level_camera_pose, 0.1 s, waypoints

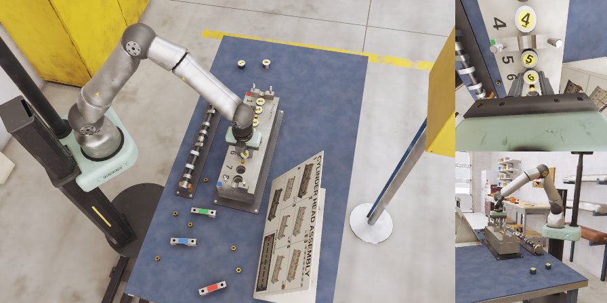R -29 1224 709, 1 100 -1, 96 -1 -27, 32. Base. Camera 1347, -6 86 51, 100 7 0
R493806427501600499596499473032 B500500500

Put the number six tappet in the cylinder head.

R493806427500600500596500473043
